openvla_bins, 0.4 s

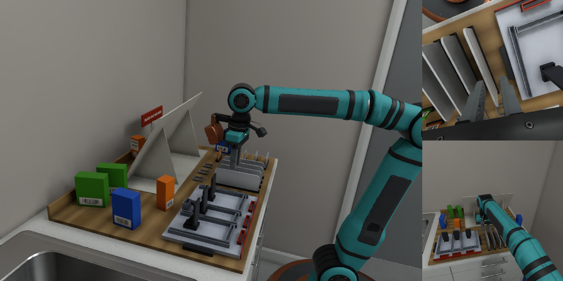R 80 76 1041, -7 93 35, -41 30 -86, 23. Base. Camera 554, 6 -93 -36

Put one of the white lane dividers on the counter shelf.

133 132 136 130 115 123 53 128 128 128
